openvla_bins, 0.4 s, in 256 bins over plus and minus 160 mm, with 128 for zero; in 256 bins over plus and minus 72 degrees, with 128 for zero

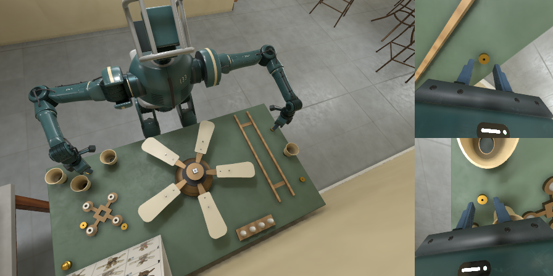R -579 143 925, -10 42 90, 75 63 -20, 42. L 413 -76 1158, -11 42 90, 57 -72 41, 42. Base. Camera 1024, 11 -42 -90

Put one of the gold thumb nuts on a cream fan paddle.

119 132 132 129 126 124 97 128 128 128 128 128 128 98 128 128 128
